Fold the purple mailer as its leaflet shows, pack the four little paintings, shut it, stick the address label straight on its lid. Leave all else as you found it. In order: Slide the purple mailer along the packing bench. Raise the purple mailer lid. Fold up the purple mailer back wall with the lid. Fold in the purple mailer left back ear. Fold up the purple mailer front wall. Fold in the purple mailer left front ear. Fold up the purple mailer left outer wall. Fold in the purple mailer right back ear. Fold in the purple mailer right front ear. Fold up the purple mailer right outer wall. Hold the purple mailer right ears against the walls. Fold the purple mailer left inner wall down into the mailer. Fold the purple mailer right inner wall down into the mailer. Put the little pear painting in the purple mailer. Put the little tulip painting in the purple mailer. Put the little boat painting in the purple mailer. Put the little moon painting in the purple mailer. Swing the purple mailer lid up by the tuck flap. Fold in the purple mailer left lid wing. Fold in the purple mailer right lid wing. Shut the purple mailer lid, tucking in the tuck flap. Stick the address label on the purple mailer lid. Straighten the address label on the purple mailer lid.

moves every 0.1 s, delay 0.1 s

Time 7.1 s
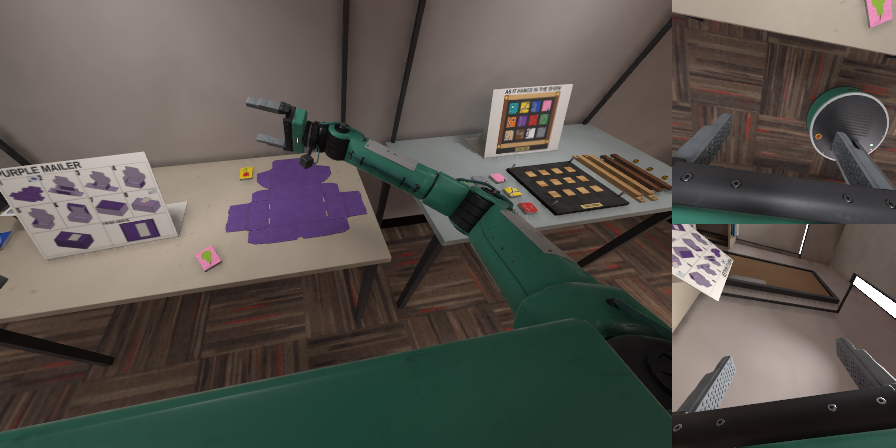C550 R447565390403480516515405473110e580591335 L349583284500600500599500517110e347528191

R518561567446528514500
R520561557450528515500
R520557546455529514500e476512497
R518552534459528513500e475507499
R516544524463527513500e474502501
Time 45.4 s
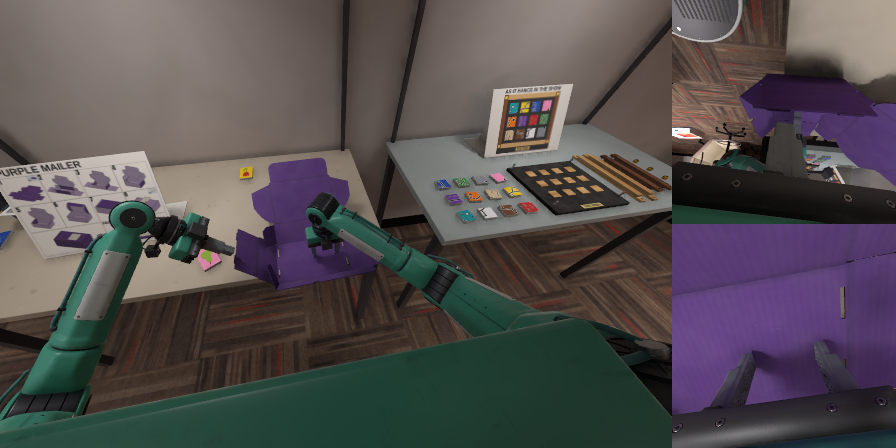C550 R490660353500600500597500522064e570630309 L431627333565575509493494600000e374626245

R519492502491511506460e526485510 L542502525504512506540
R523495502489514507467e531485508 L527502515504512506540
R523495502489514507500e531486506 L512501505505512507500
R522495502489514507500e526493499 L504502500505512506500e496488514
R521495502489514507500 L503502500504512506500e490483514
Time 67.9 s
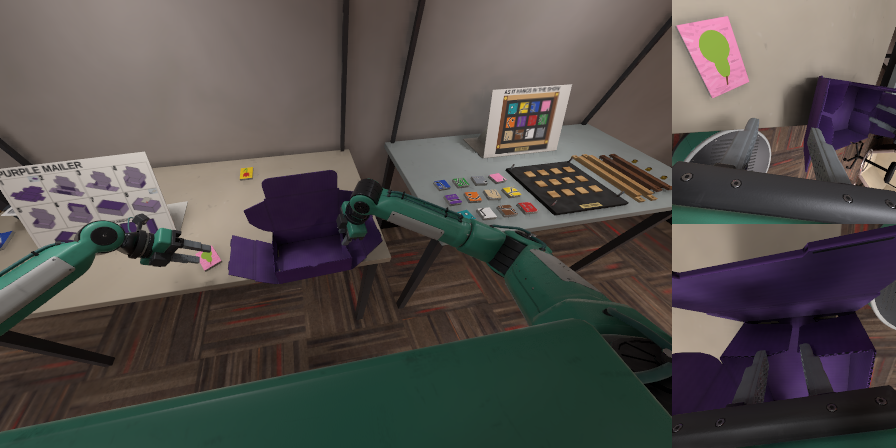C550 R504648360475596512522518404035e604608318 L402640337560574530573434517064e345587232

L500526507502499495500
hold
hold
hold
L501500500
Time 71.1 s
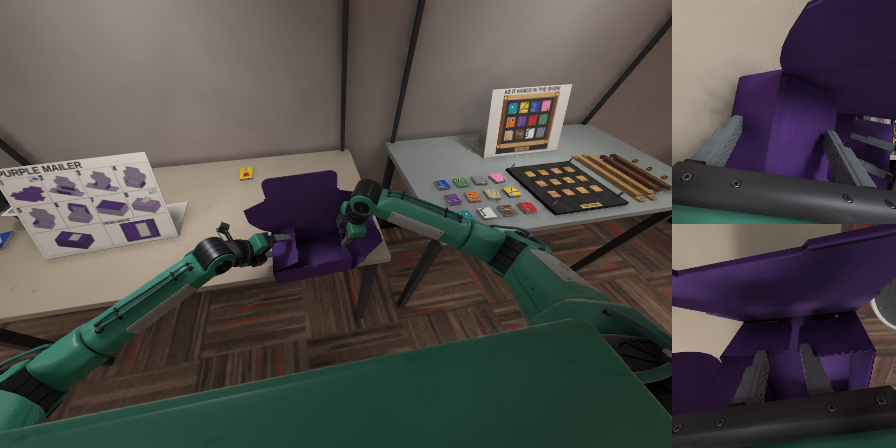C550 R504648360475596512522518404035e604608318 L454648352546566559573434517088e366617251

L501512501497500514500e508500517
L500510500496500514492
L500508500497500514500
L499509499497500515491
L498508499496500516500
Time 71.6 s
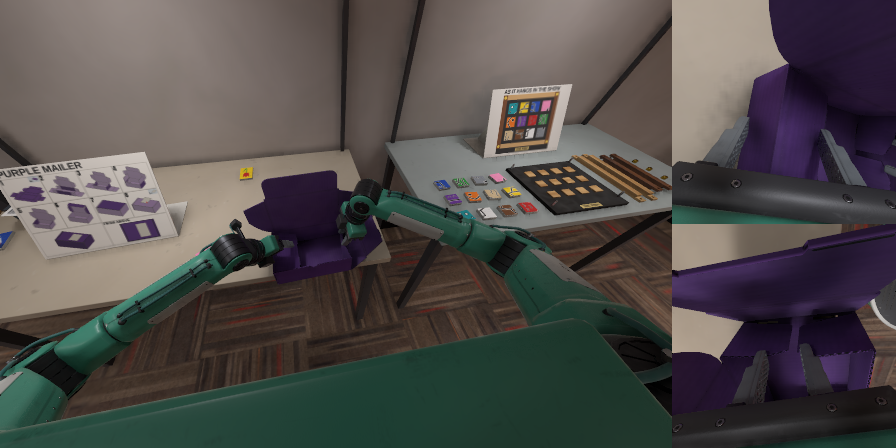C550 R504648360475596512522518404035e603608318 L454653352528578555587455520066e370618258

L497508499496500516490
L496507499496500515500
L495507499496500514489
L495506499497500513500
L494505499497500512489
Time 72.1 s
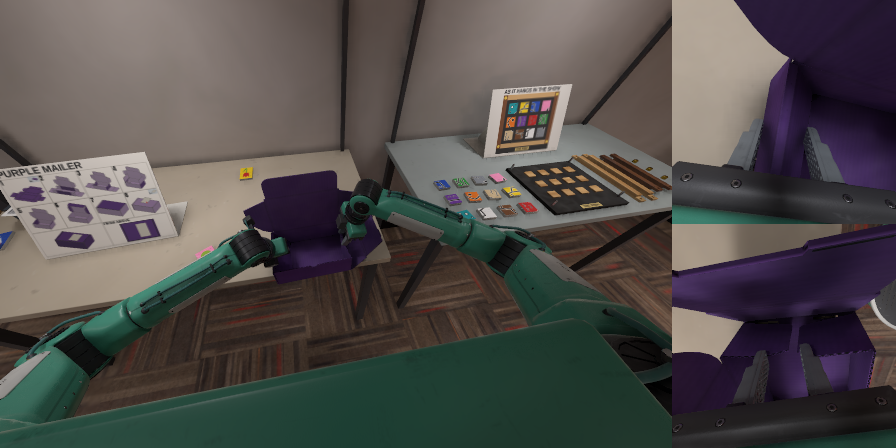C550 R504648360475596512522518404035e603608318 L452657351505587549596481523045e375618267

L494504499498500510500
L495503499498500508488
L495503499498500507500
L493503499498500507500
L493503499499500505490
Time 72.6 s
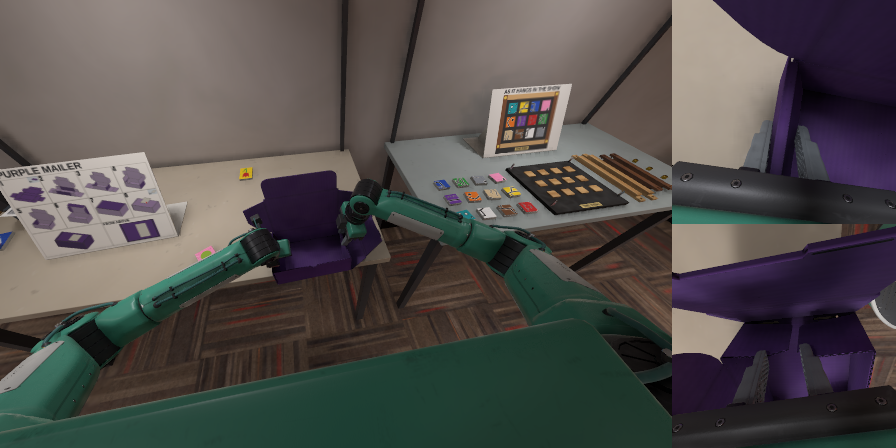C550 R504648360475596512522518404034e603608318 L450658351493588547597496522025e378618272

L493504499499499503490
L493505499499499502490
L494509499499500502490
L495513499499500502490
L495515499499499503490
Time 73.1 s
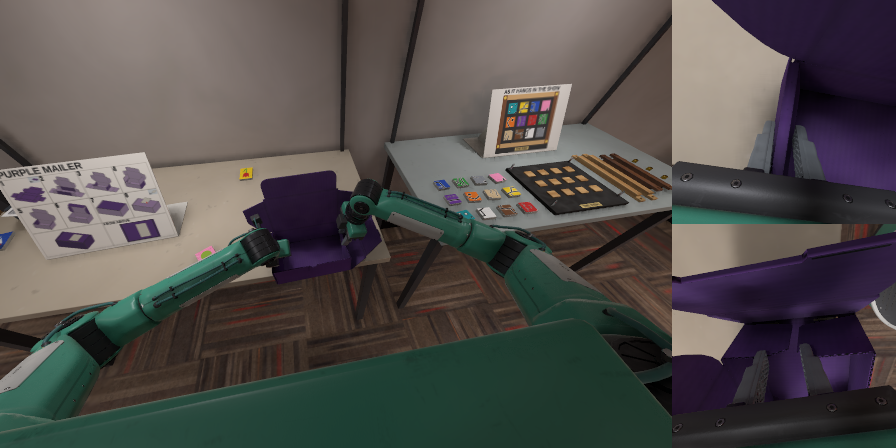C550 R504648360475596512521518404035e603608318 L449658351492588547597497522020e378617272

L495516499498499503490
hold
L495517499
L495519499e501501501
L495521499
L495523499
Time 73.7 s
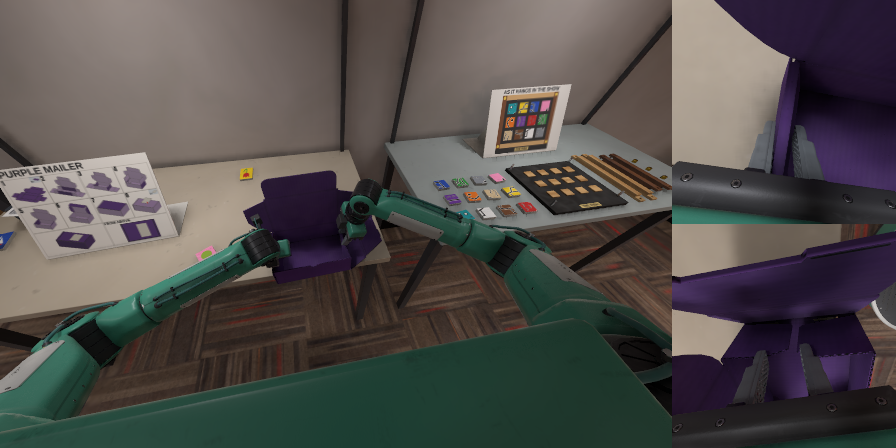C550 R504648361475596512521518404035e603608319 L449658351491587548597497522019e378617273

L495524499
L495524499
L495524499
hold
hold
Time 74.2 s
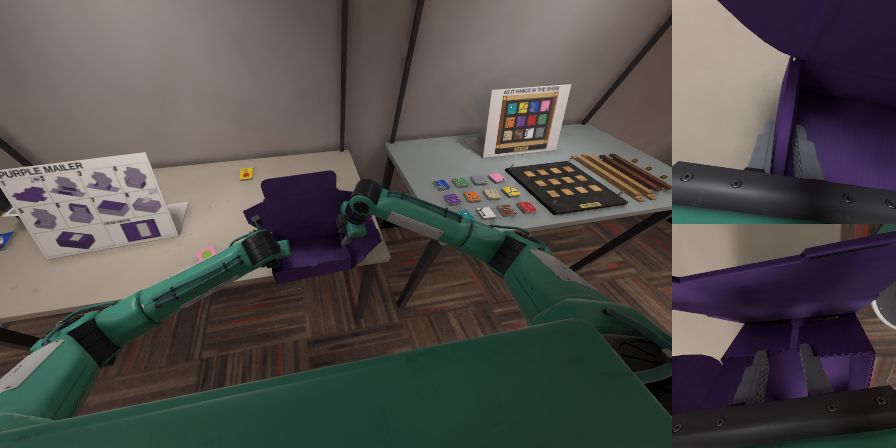C550 R504648361475596512521518404035e603608319 L449659352491587549597498523019e378617273

L497520499497500501491
L498514500498500500493
L498514500498500500493
L498514500499500500494
L499514500499500500495
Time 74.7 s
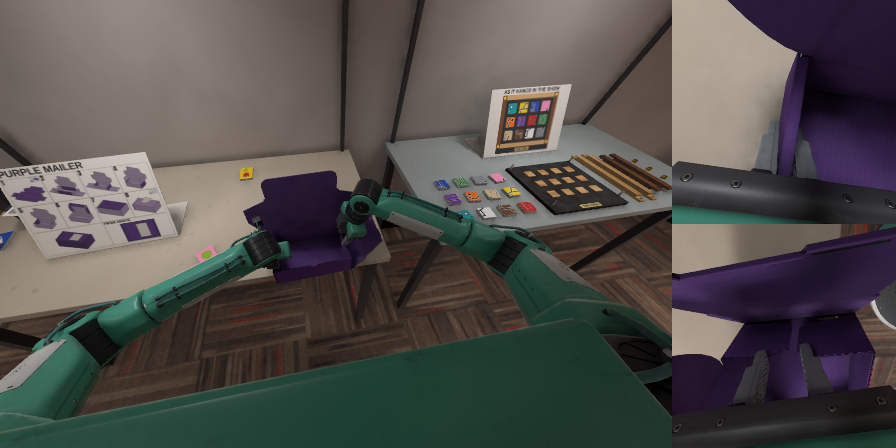C550 R504648361475596512521518404035e603608319 L448661351490588546597499523010e378617273

L500513500499500500495
L500513500499500500495
L500514500499500500515
L500515500
L500513500500500500489
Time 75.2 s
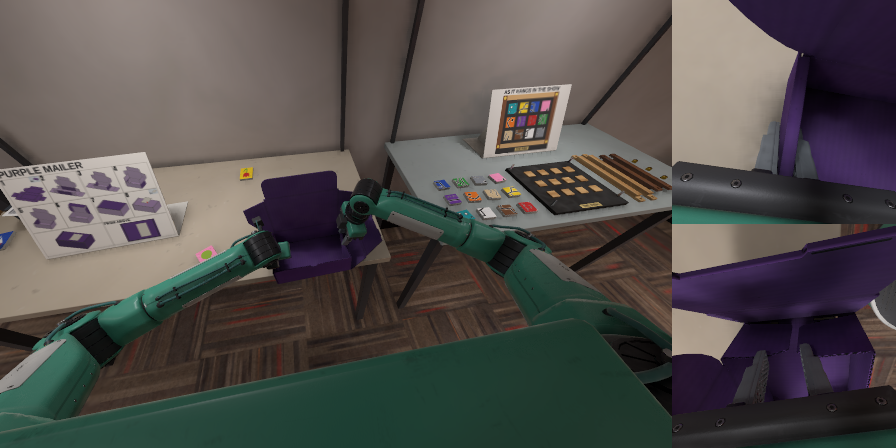C550 R504648360475596512521518404035e603608319 L448662351489588546597500523021e379618273

L499512501501500500500
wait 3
R502512498
hold
hold
R502500498 L499510502502500500489
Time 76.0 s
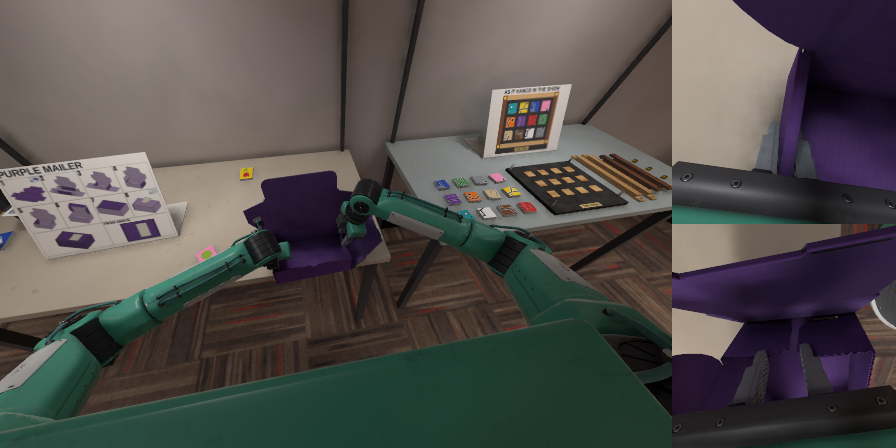C550 R504648360475596512521518404035e603608319 L448662351490589544597500523011e379618273

R503488498499498499475e502491505 L499508502
R507478498502493501500 L500505502
R513472499506487503500 L499503502
R516473498508484504500
R517474499508484504500
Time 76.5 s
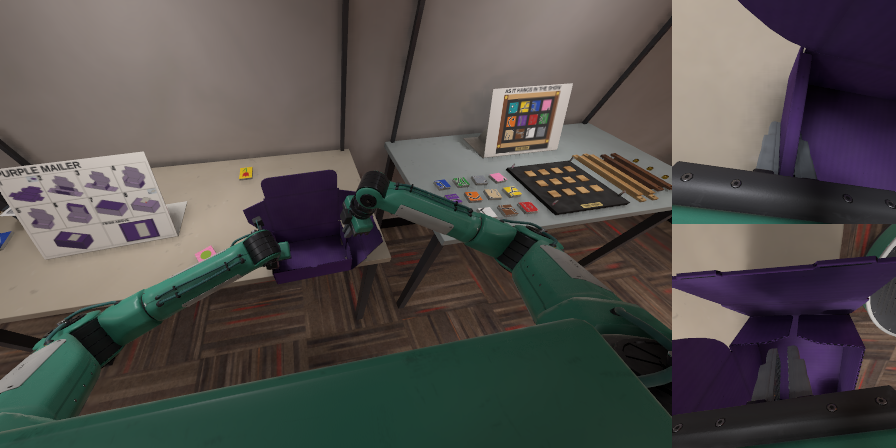C550 R508640359473595513531521407009e608603318 L448662350490589544597500523009e379617272

R517475500507484505500
R518479500507484505500
R522489502508484504500
R526498504508484504500
R527502506507484505500
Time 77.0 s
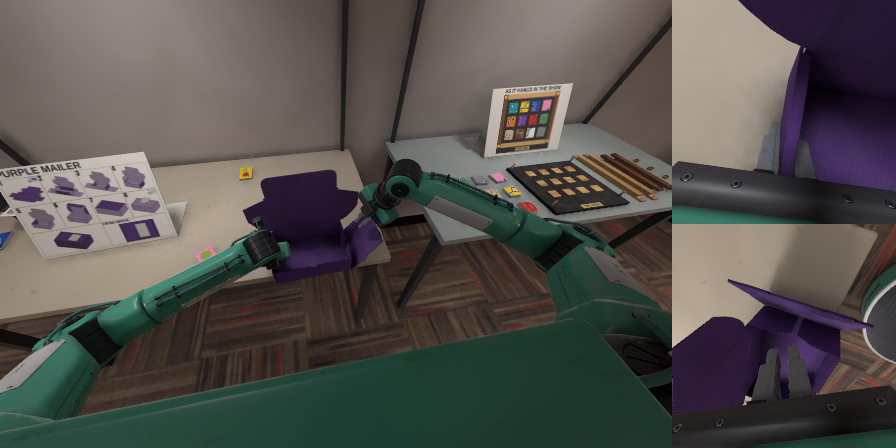C550 R518629360460590516554537424009e622596311 L448662350490589544597500523009e378617272

R527502506507484505500 L500503499
R527502505508484504500
R528502505508484504500
R528502505507484504500
R527501505507484504500
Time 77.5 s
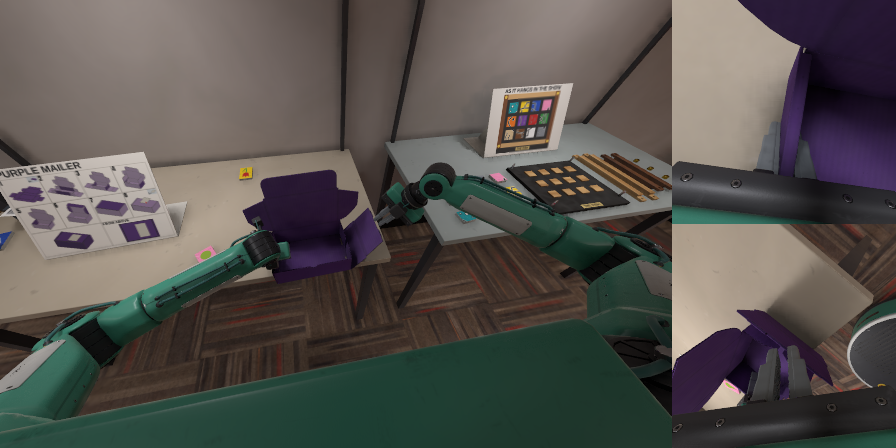C550 R533630363448584515569552450009e636590299 L448662350490589544597500523009e378617272

R527501506508484505500e514488486
R527501506508484505500e512491487
R527502505508484504500 L500503499502500500500
R524504505508484504540
R514512506507485504540
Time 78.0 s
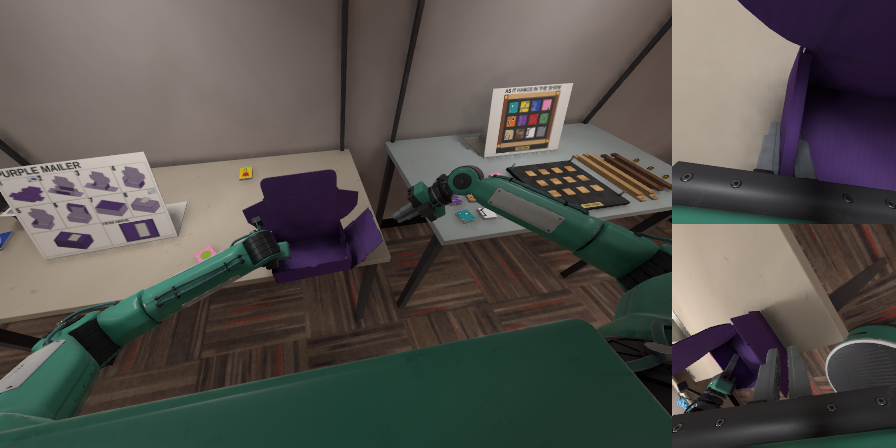C550 R548631367437577509575563479009e643585291 L448662350490589545597500523009e378617272

R503523507506487503540
R497528507506488503540
R497528508506488503524
R498528507506488503500
R498527507506489503500
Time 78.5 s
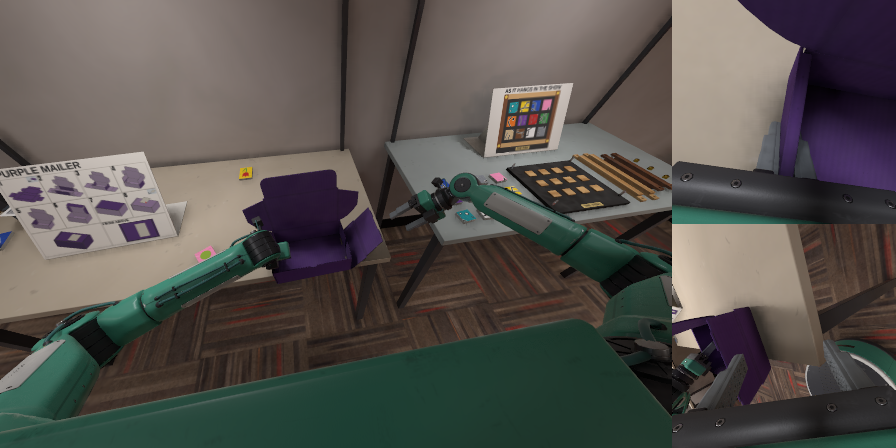C550 R551643371431572502572569506084e640592292 L448662350490589545597500523009e378617272

R498516504503493502500
hold
hold
hold
hold
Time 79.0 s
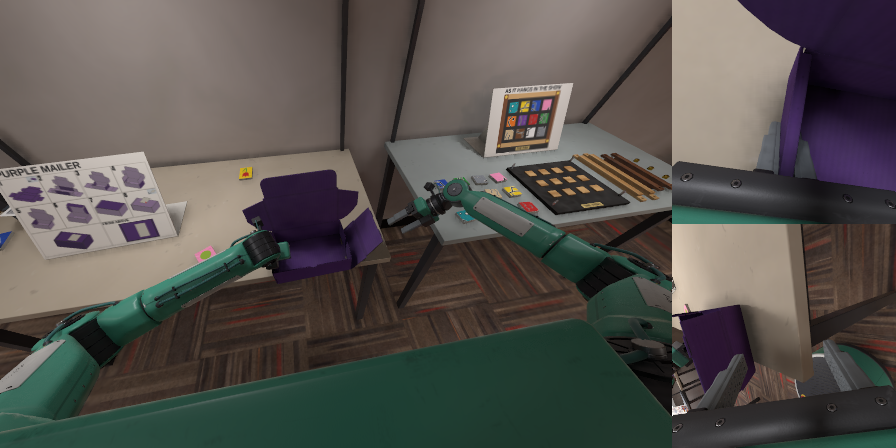C550 R551650373428570498568571517084e636598294 L448662350490589545597500523009e378617272

hold
R499500499
hold
hold
R499499499
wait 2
R486498497
R473498494
R468498493
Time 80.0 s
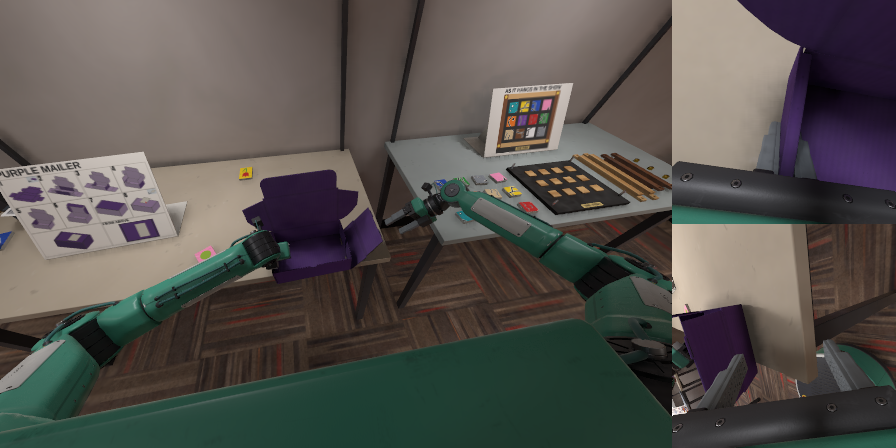C550 R546650372428570498568571517084e635598294 L448662350489589545597500523009e378617272

R469496493e491503510
R466487492
R463478492
R464478491
R467483492
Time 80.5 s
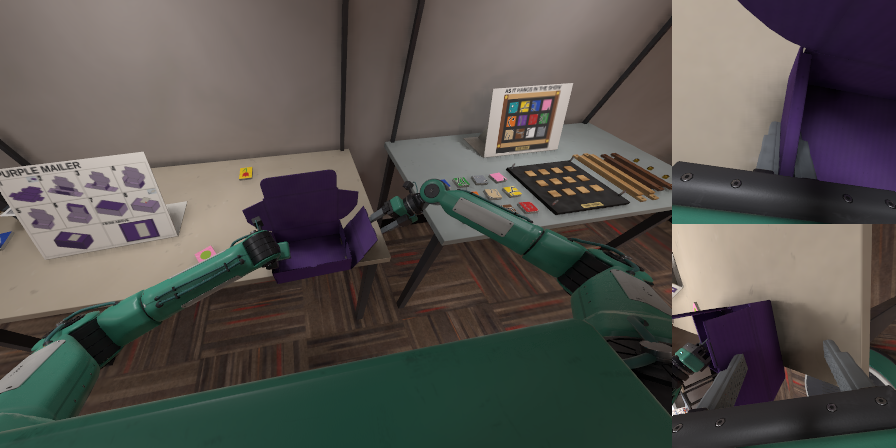C550 R529644368428570498569571517084e631600299 L448662350490589545597500523009e378617272

R468489492
R468493492501500500500
R472496493503502500500
R477498494505505501500
R480502494506507501500
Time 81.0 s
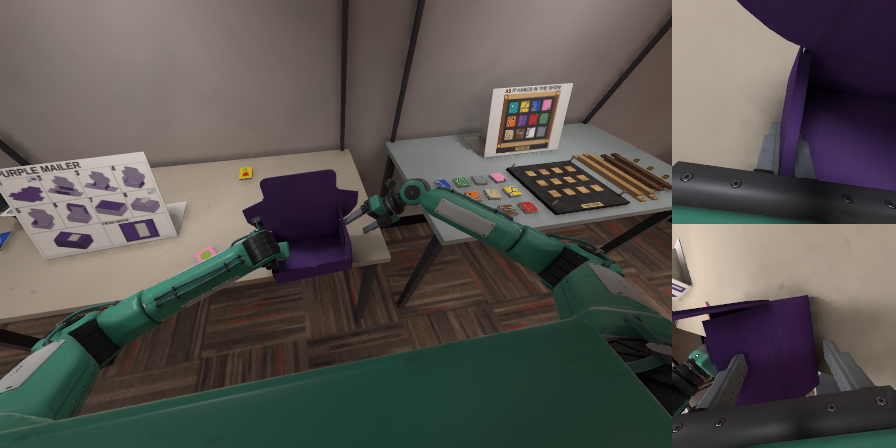C550 R513640365428570501569570517083e625602304 L448662350490589545597500522009e378617271

R480505494507506502500
R480507495507506502500
R481510495507506502500
R483512495506506502500
R486514495506506502505
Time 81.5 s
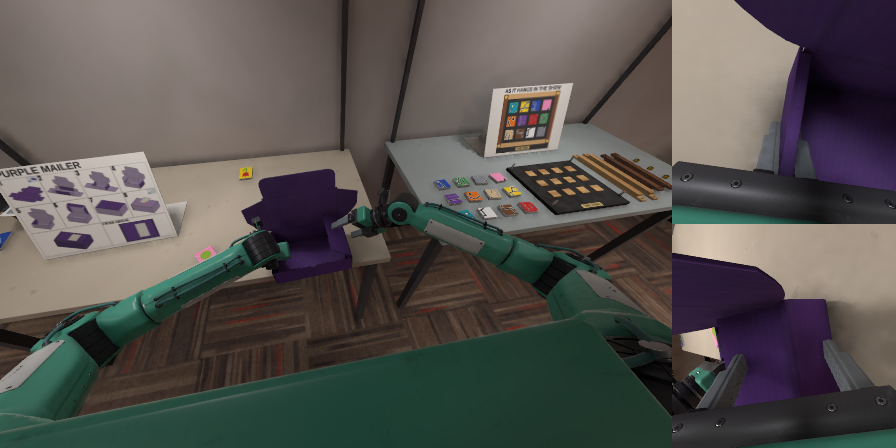C550 R503643362427566519569571517083e622607302 L448662350490589545597500523009e378617271

R491515497506505498500
R495516498506504493500
R497515499505502489500
R498513499503500487493
R499510499503500486500
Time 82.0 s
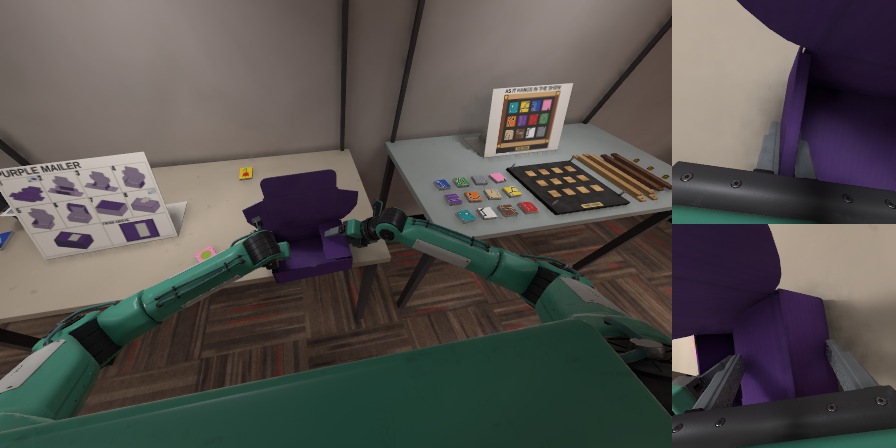C550 R499651361435570530576562519088e618614301 L448662350489589545597500523009e378617272

R500509499503500486492e487499512
R502508500503500486500e487498513
R502508500503500485491e486500512
R502509500503500484500e484501512
R504508500504500484490e484499513
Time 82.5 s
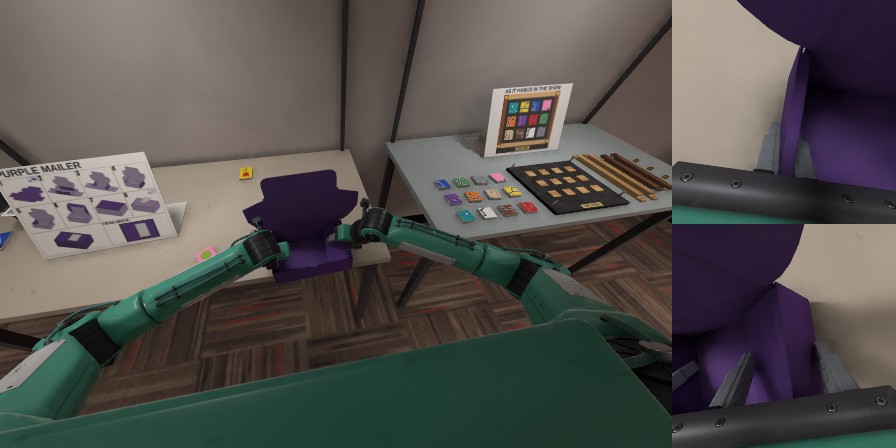C550 R500656361455582535589539522065e612614306 L448662350490589544597500523009e378617272

R505507501504501485500
R505505501503501486489
R505505501503500487500
R506504501503500488489
R506503500502500490500
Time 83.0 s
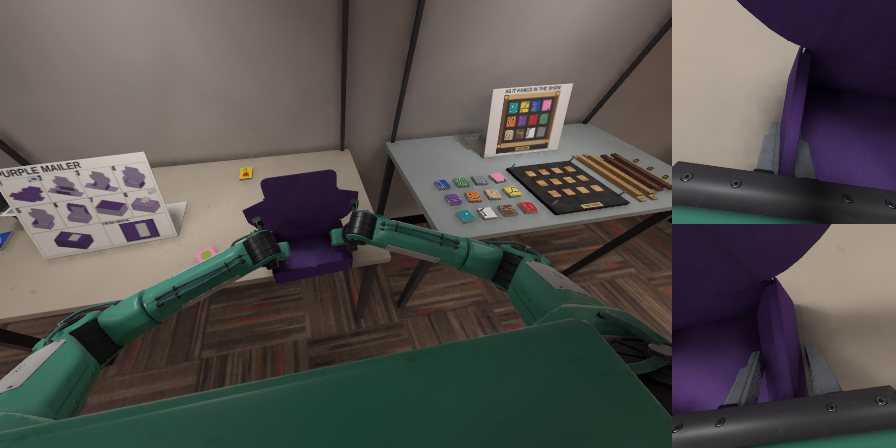C550 R502659362477589540596514524036e605613312 L448662350490589544597500523009e379617272

R506502501501500492488
R506502501501500493500
R508503502502500493500
R508504502501500494490
R508504502500501496490
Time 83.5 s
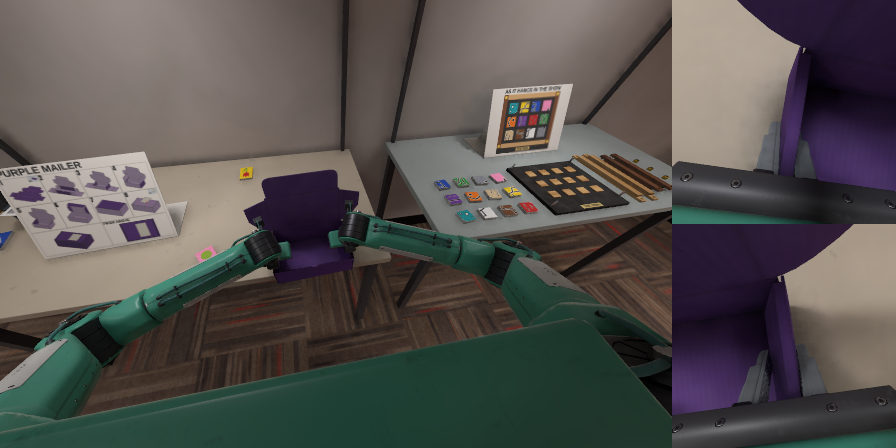C550 R504659362487590543597502524026e601613314 L449662350490589544597500523009e379618272

R506507501500501497490
R505511501501500498490
R505514501501500498490
R505515501500500497490
R504515501499500497491
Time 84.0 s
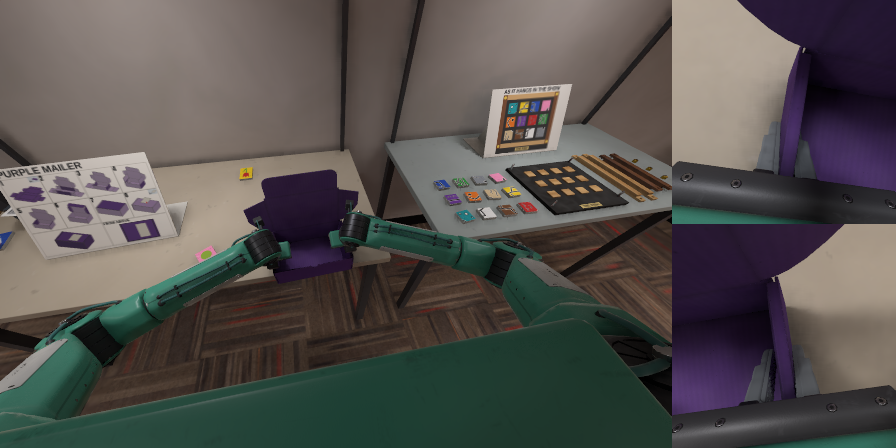C550 R504660363487589544597502524018e601613315 L449662350490589543597500523009e379618273

R503515500499500497492
R502513500500500498493
R501512499500500499495
R500514499500500499495
R500514499499499499495
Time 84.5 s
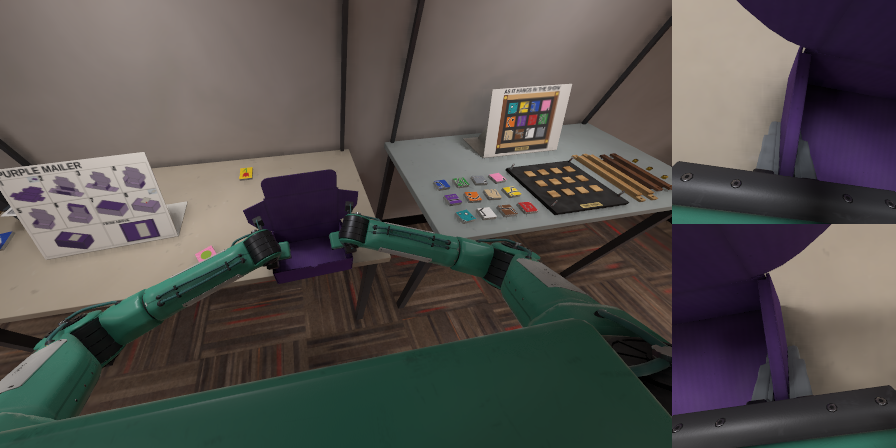C550 R505662363490589543597500523009e601614314 L448662350490589543597500523009e379618273

R500515499499499499495
R500516499
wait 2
R500509499500500500523
R500499498e501497502
R501479494
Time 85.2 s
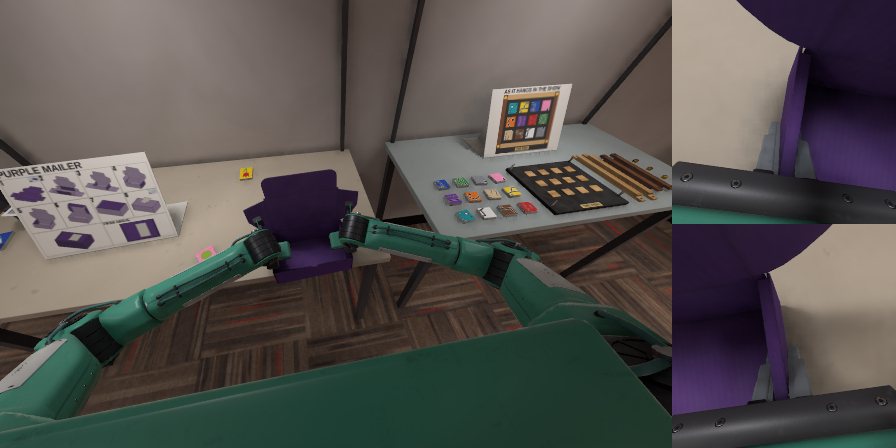C550 R505662363490590543597500524019e601614314 L448662350490589544597500523009e379617273

R501457490 L499502501
R502447488 L499499505501500500500
R502451489 L498497509500501500500
R501469493e500487509 L497495516500502500500
Re499493505 L496495521500502499500
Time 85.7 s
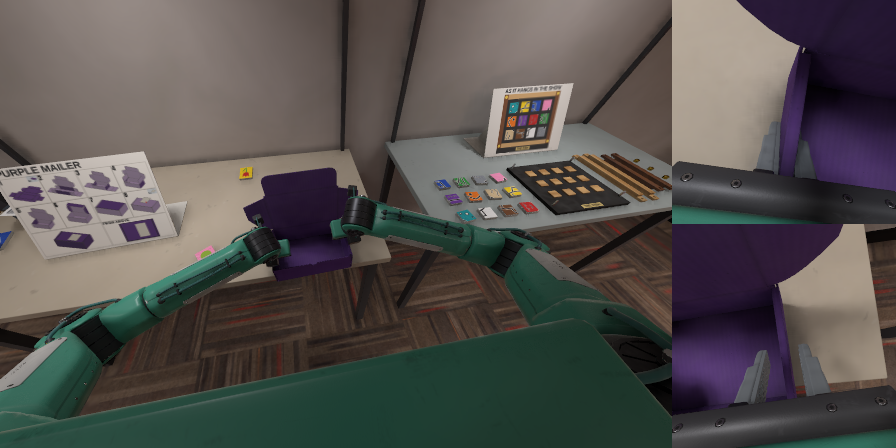C550 R506640358490589543597500524032e603608317 L448661352490589544598501522009e379617273

L496498524500502499500
R500500499 L496500523500502499500
R500499499 L496501519
L498503512501501499523
L499499505501501500500
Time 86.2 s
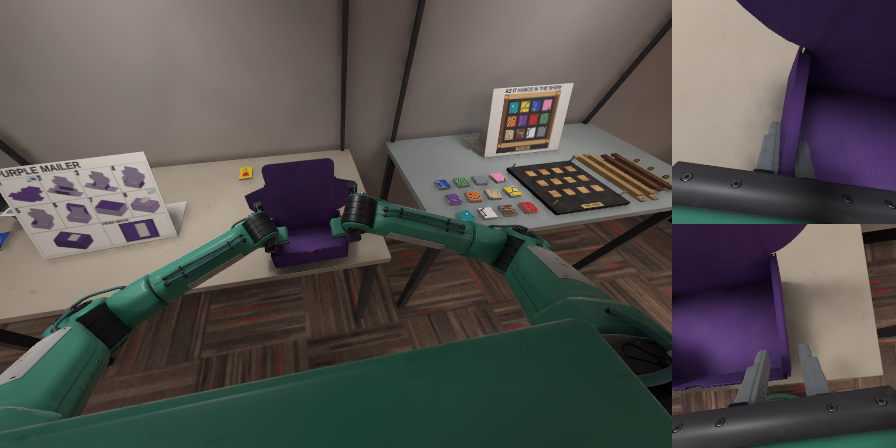C550 R506640357490590543597500524032e603606318 L445661364492590543598500519009e381615277

L499491500
L501474495e495490505
L502457491e492484507
L503449488e493483509
L503452488
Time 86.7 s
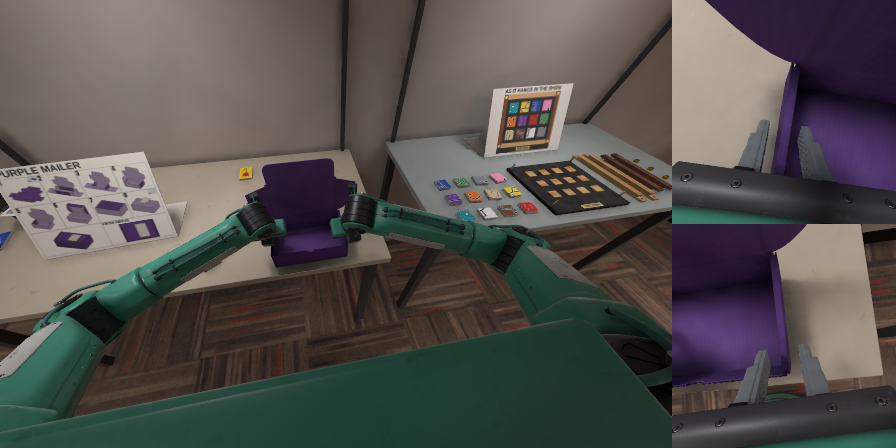C550 R506640357490590543597500524032e603606318 L446649362492589544598500518032e379611279

L501470492
L500489497
hold
hold
hold
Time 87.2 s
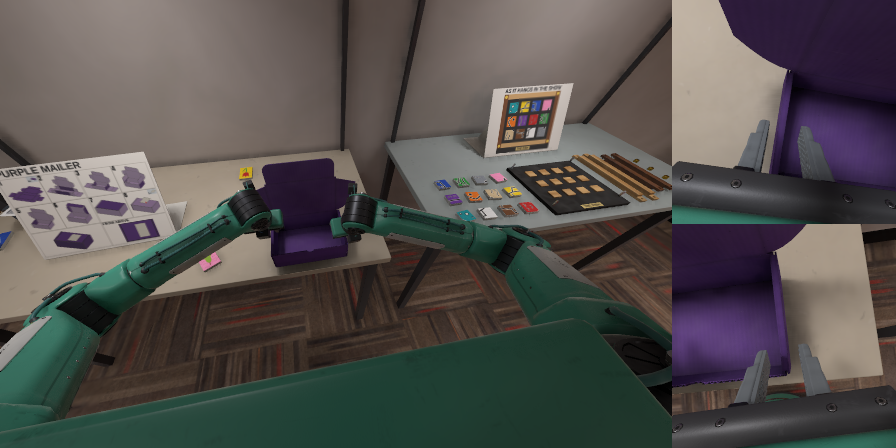C550 R506640358490590543597500524032e603606318 L446638360492589544598500518032e378607282

hold
L500499498
R501499499
hold
L500499499
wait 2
L491482491497496498540
L482465482493492497540
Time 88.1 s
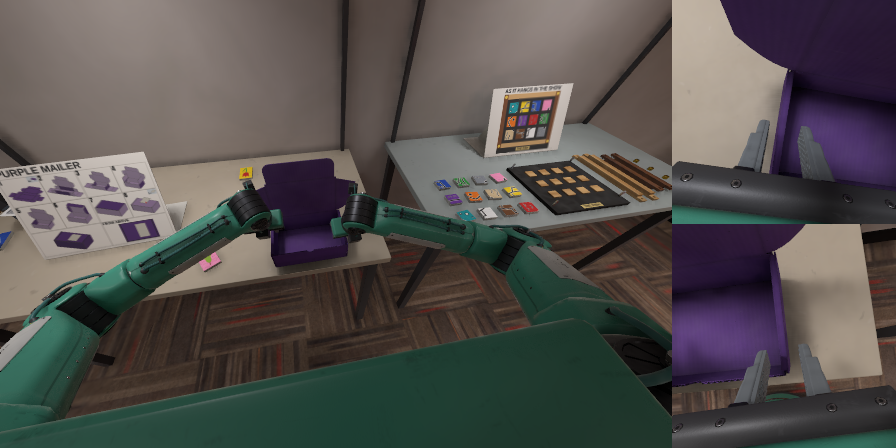C550 R507640358490590543597500524032e603606318 L446638360492589544598500518032e378607281

L476459479492490497540
L473464479492490496524
L465479483491489496500
L457495488491489497500e479491482
L455511493492489497500e479495478
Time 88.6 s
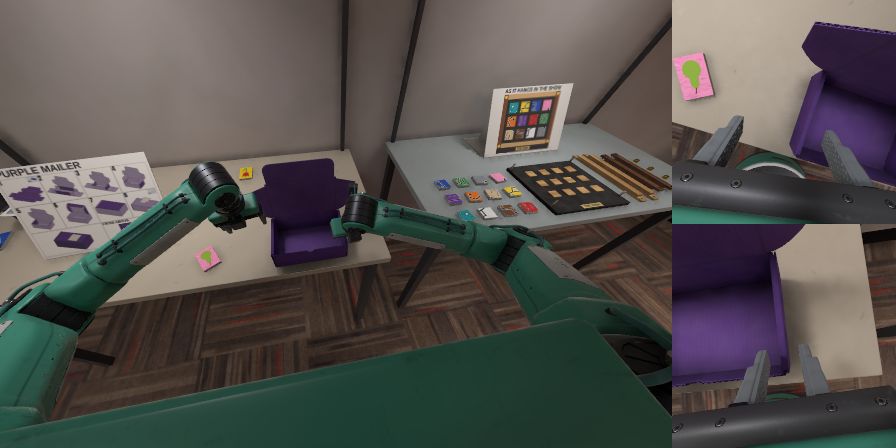C550 R507640358490590543597500524032e603606318 L433622351492595530594497535086e370601278

L457521496492490496500
L458526497491490496500
L458525498492490496500
L459526497492490496500
L459525498492489497500
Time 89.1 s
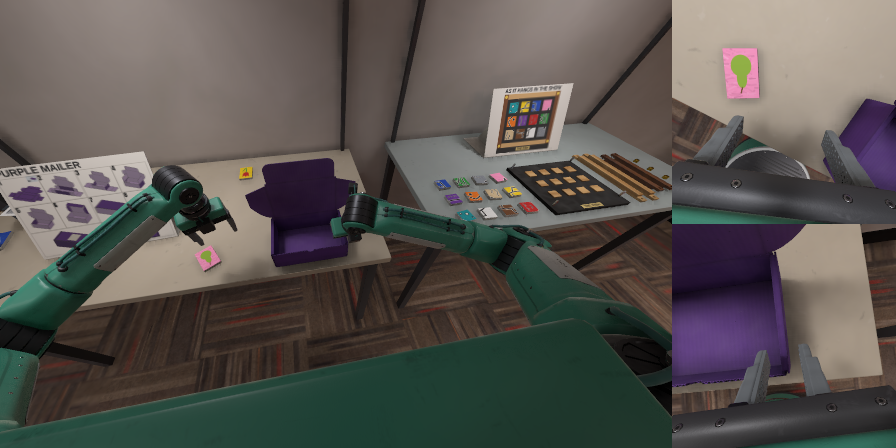C550 R507640358490590543597500524032e603606318 L410632348495599513585497553086e361600266

L459525498492489497500
L462524498493490497500
L477514498496494498500
L492504499
hold
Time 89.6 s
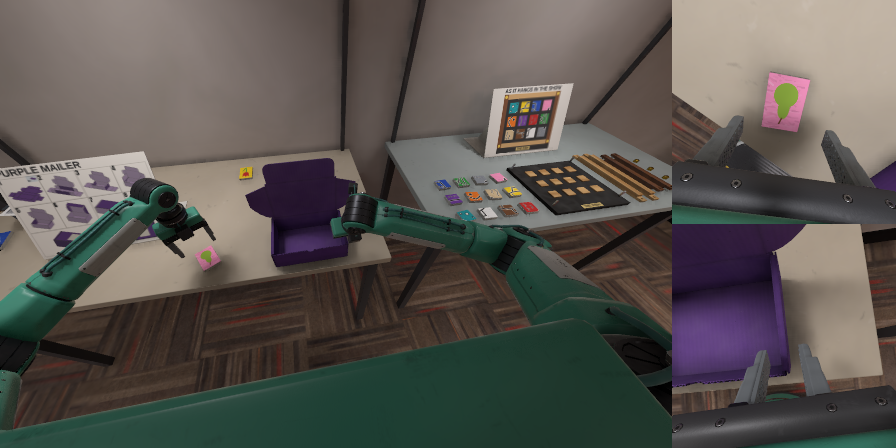C550 R507640358490590543597500524032e604606318 L390645347500600500574500567086e359600260

hold
hold
hold
L501511500
L500523500500501500500
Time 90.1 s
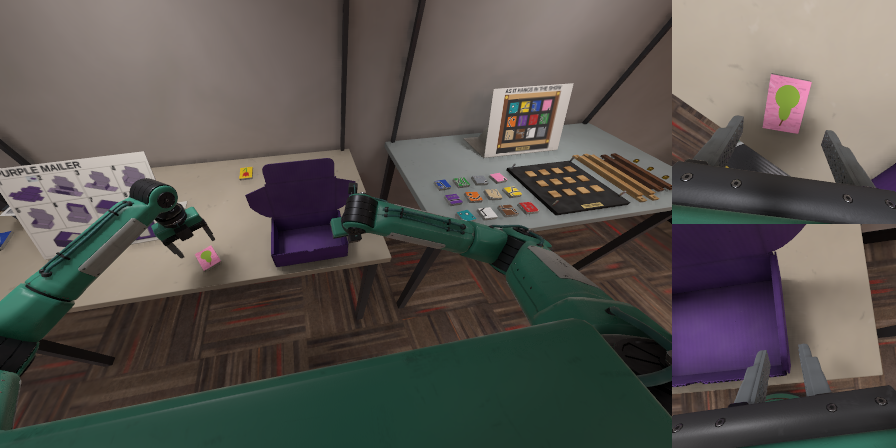C550 R507640358490590543597500524032e603606318 L390645348500600500574500567086e359600260

L500529499
L500527500e504506500
L500525500
L500522500
L501517499
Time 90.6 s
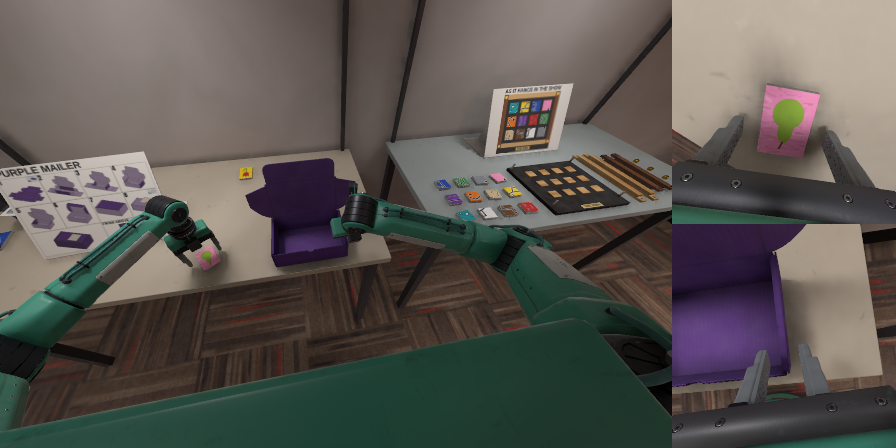C550 R507640358490590543597500524032e603606318 L389660348500600500575500566086e360604259

L501510499
hold
L501500499
L500499499500500500491
hold
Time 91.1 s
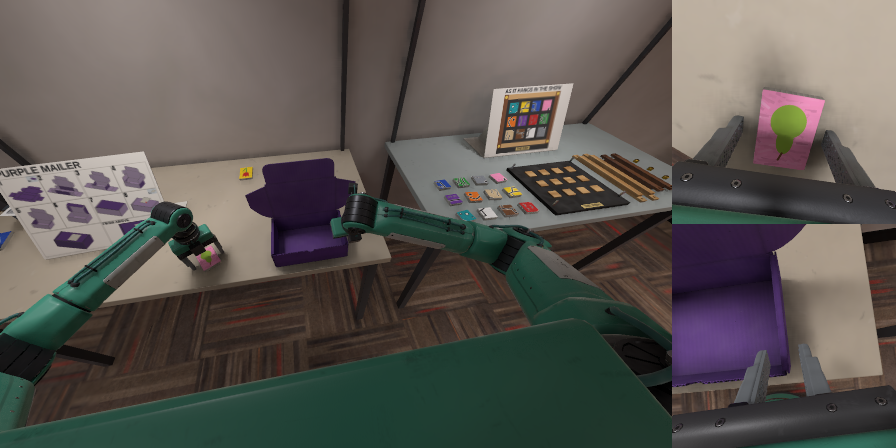C550 R507640358490590543597500524032e603606318 L390664348500600500575500566086e361606259

L500499500500500500491
hold
L501499499500500500491
hold
L501499499501500500491
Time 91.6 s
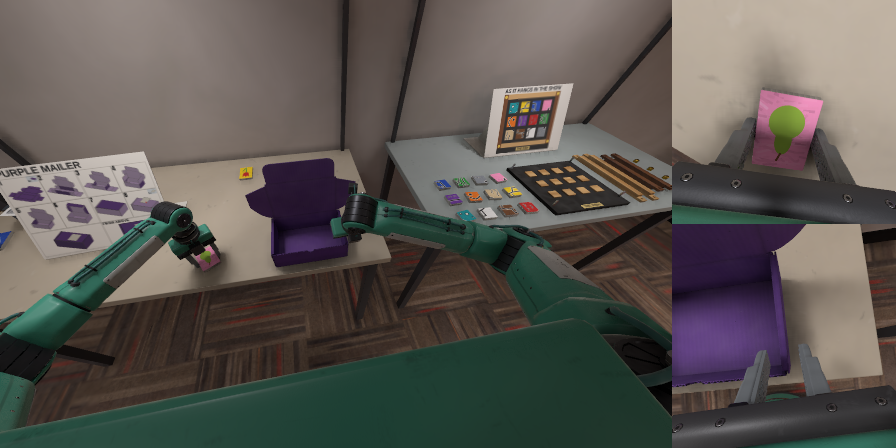C550 R507640358490590543597500524032e603606318 L389664348500600500575500566060e361606259

hold
L501498499
L500493499
L500487499500500500491
L500476500
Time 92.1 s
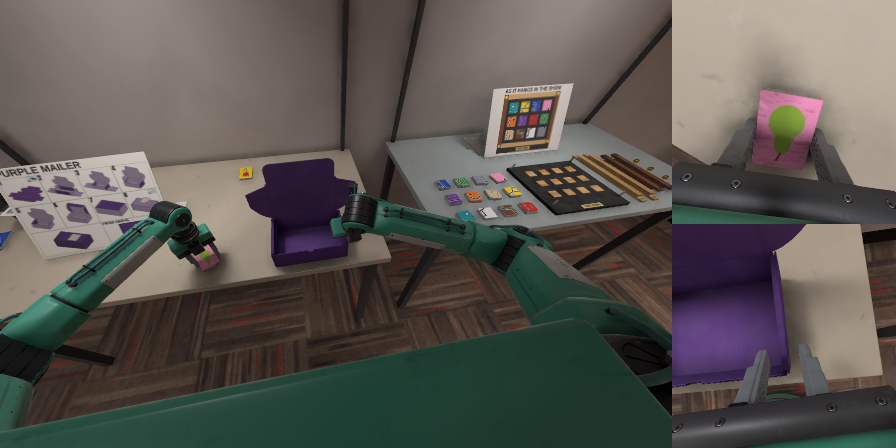C550 R507640358490590543597500524032e603606318 L389663348500600500575500566057e361606259

L501468499
L501464499
L501467499
L501479499
hold
